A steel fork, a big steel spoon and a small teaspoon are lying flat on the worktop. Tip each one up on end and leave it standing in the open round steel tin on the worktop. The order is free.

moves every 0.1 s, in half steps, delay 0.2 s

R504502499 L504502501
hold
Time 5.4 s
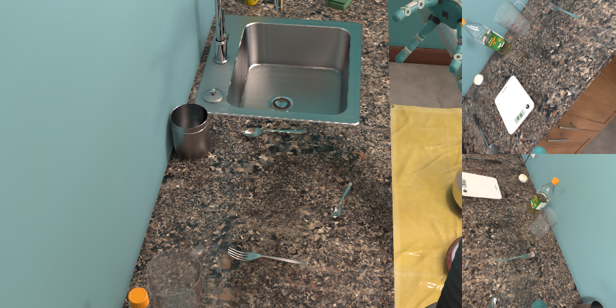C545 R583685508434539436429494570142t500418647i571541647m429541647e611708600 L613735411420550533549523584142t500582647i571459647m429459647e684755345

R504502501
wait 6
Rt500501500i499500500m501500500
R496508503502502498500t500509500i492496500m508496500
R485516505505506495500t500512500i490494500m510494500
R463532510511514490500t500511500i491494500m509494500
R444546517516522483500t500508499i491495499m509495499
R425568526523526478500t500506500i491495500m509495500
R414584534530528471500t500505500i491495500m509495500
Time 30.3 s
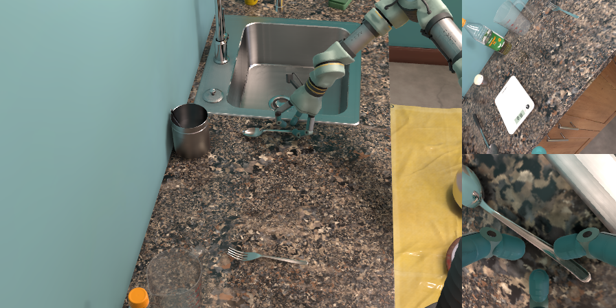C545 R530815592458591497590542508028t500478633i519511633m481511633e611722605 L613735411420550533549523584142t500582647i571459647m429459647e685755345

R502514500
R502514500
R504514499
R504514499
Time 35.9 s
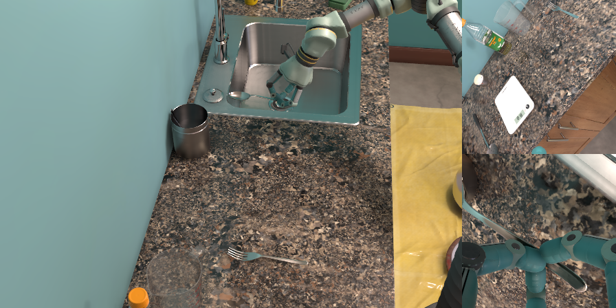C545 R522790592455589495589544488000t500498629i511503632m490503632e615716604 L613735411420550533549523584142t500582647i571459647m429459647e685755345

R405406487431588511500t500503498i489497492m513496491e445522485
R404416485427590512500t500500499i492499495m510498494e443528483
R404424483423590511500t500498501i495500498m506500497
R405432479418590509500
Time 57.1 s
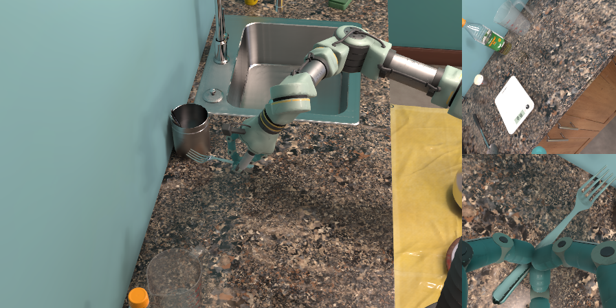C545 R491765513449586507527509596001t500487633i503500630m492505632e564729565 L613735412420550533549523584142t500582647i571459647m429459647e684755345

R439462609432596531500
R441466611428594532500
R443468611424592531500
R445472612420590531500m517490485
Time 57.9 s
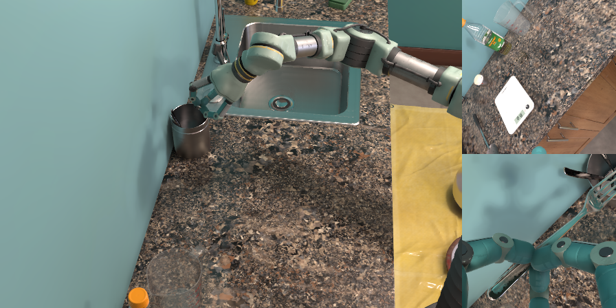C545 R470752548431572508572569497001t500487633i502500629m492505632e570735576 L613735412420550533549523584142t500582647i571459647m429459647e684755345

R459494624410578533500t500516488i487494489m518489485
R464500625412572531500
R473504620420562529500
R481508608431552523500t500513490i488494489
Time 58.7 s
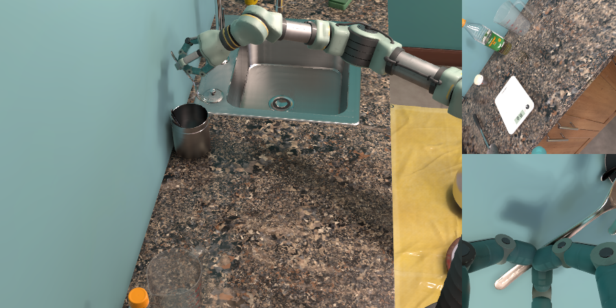C545 R457750586418556509512534407000t500489633i502501630m493507633e574740582 L613735412420550533549523584142t500582647i571459647m429459647e685755345

R505500503498502502500
hold
hold
hold
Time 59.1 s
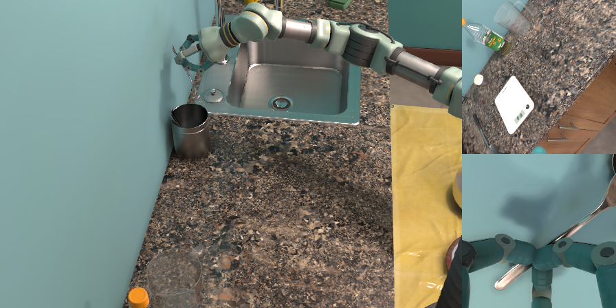C545 R456751590417554510507527404000t500489633i503501631m493507633e575740583 L613735412420550533549523584142t500582647i571459647m429459647e685755345

R504504499500506500500
R500508498498512500500
R495518495496522501500
R493530495494528503500e477496471
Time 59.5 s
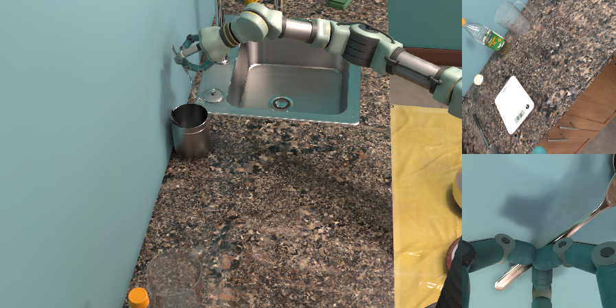C545 R456751590416554510506527404000t500489633i503501631m493507633e575740583 L613735412420550533549523584142t500582647i571459647m429459647e685755345

R493548497494534503500e475500472
R498562500494536503500
R503574504494534503500
R508580509494530503500
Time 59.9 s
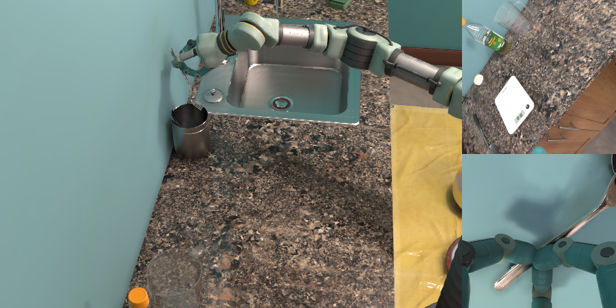C545 R455755590418554520493525403000t500489633i503501631m493507633e573741581 L613735412420550533549523584142t500582647i571459647m429459647e685755345

R510580509494524501500
R511576506496516501500
R509570503
R508562501
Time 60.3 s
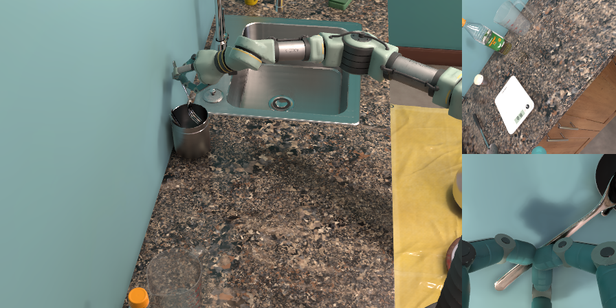C545 R455767591422554532476521405000t500489633i503501631m493507633e572744580 L613735412420550533549523584142t500582647i571459647m429459647e685755345

R506550501
R506542499
R504530499
R504522499
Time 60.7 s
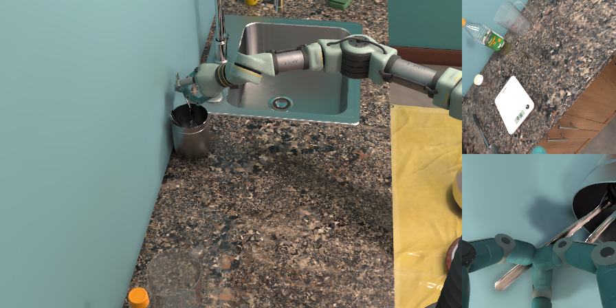C545 R455777592423554534472521406000t500489633i503501631m493507633e572746579 L613735412420550533549523584142t500582647i571459647m429459647e685755345

hold
hold
hold
R504502499
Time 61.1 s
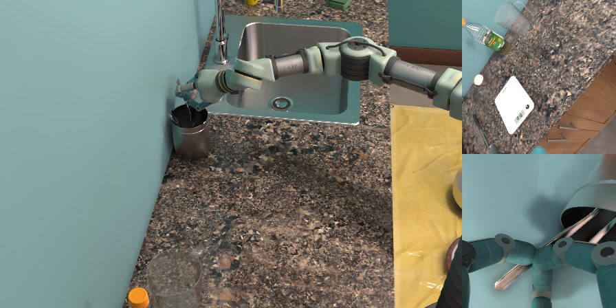C545 R455781592423554534473521406000t500489633i503501631m493507633e572748579 L613735412420550533549523584142t500582647i571459647m429459647e685755345

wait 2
Rt500503497i499500499m504495496
Rt500498499i506504501m497498498
R506498497t500491500i513509502m490502499
Rt500490500i515510502m488504499
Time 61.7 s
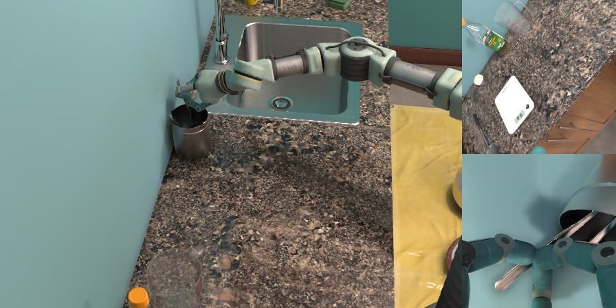C545 R455782592423554534473521406000t500489633i503501631m493507633e572748579 L613735412420550533549523584142t500582647i571459647m429459647e685755345

Rt500491500m490505500
R504500499t500496500m495503501
Rt500499500
hold
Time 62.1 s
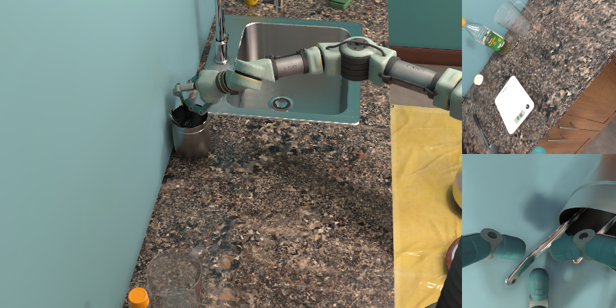C545 R456782592423554534473521406026t500478633i518510632m482510632e572748579 L613735412420550533549523584142t500582647i571459647m429459647e685755345

R504500499
R504498499
R506490499
R506482499
R508468499
R512452496
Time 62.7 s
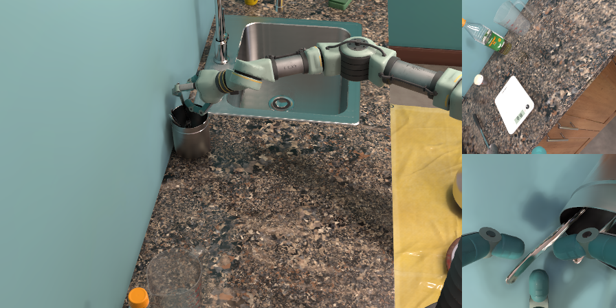C545 R455782592423554534473521406028t500478633i519511632m481511633e572747579 L613735412420550533549523584142t500582647i571459647m429459647e685755345

R517438493
R525430492
R525438492
hold
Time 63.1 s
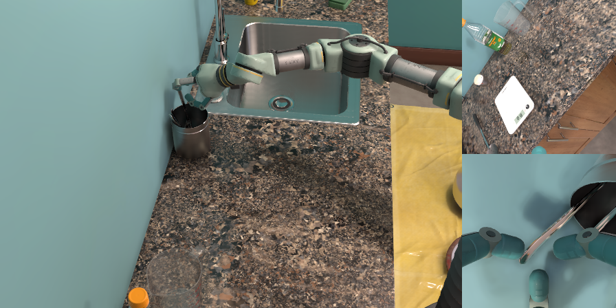C545 R456775591423554534473521406028t500478633i519511632m481511633e573746580 L613735412420550533549523584142t500582647i571459647m429459647e685755345

R510482496
hold
hold
R504500499
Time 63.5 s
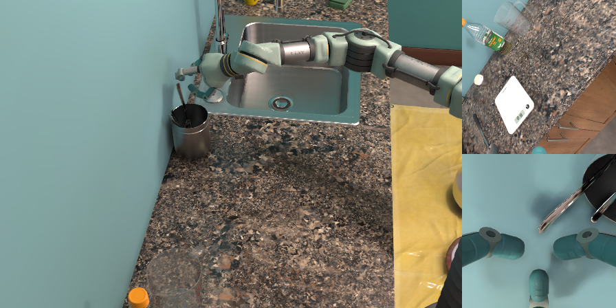C545 R459767590423554534473521406028t500478633i519511632m481511633e575744582 L613735412420550533549523584142t500582647i571459647m429459647e685755345

hold
Re490488489 Le488486502
hold
Re490480489 Le486488502
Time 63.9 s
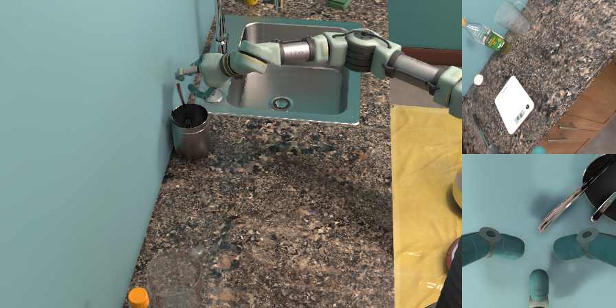C545 R459767590423554534473521406028t500478633i519511632m481511633e575744582 L613735412420550533549523584142t500582647i571459647m429459647e685755345

hold
Re490478489 Le486488502
hold
Re492476487
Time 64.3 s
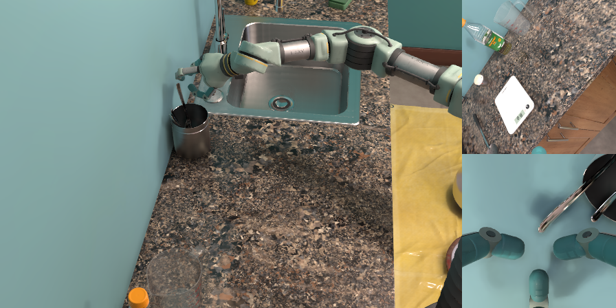C545 R459767590423554534473521406028t500478633i519511632m481511633e575742583 L613735412420550533549523584142t500582647i571459647m429459647e684755345

hold
Re490474485
hold
Re490472485
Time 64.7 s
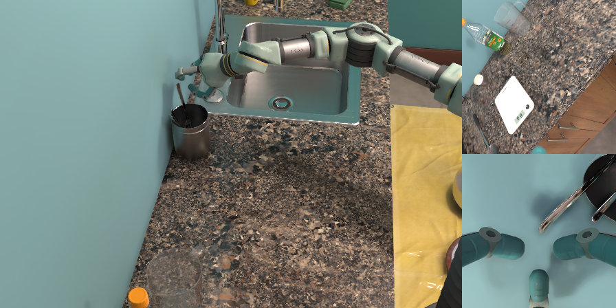C545 R459767590423554534472521406028t500478633i519511632m481511633e575740583 L613735412420550533549523584142t500582647i571459647m429459647e684755346

hold
Re490466485
R506498499t500497500i503501500m498501500
R515490495t500490501i510506502m490506502
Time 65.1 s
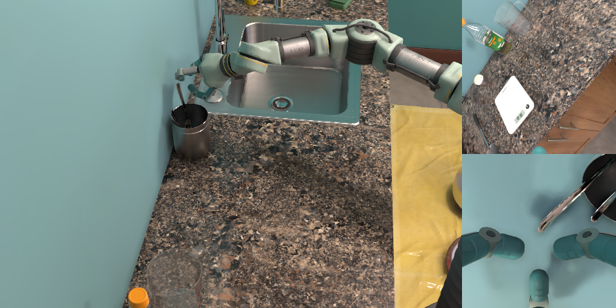C545 R459767590423554534473521406028t500478633i519511632m481511633e575737582 L613735412420550533549523584142t500582647i571459647m429459647e684755346

R529478489t500487506i517510512m483510511
R549464480t500481514i516509513m484509513
R565450473t500486512i511506510m489507510
R579438465m495503504
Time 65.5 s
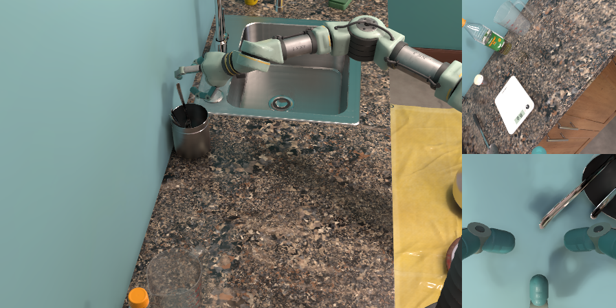C545 R460766590423554534473521406047t500469635i528516637m472516637e576735583 L613735412420550533549523584142t500582647i571459647m429459647e684755346

R585432464
R574442468
R553458477500502500500
R534472486
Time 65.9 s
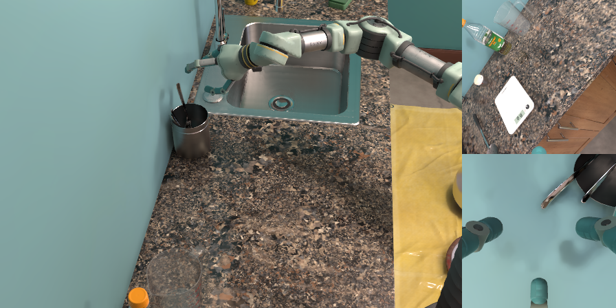C545 R471757585423554534473521406074t500456647i539522646m461523647e582740590 L613735412420550533549523584142t500582647i571459647m429459647e684755346

R525478490
R521482493500500498500
R515488493
R510494496
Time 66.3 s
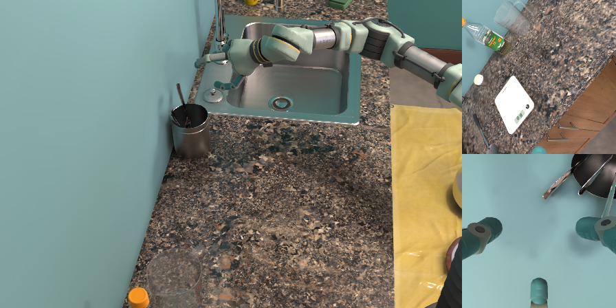C545 R478750582423554535472520406074t500455647i539522647m461523647e584742592 L613735412420550533549523584142t500582647i571459647m429459647e684755346

hold
hold
hold
hold
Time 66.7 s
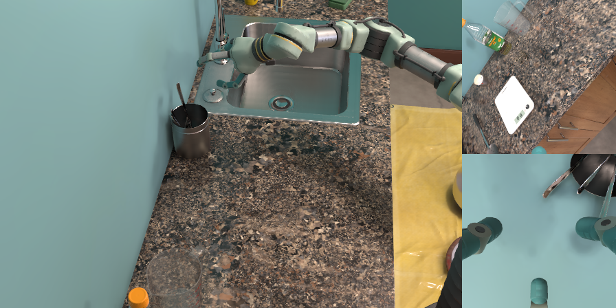C545 R479749581424555534473521406074t500455647i539522647m461523647e585742592 L613735412420550533549523584142t500582647i571459647m429459647e684755346

hold
hold
hold
hold
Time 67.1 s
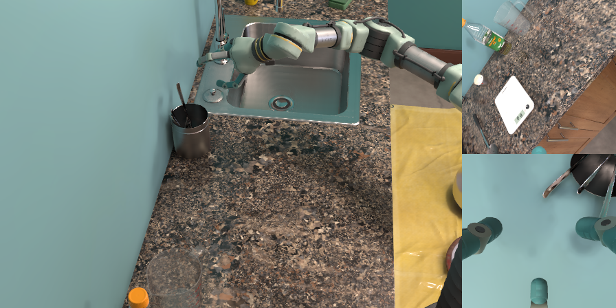C545 R479749581424555534473521406074t500455647i539522647m461523647e584742592 L613735412420550533549523584142t500582647i571459647m429459647e684755346

hold
hold
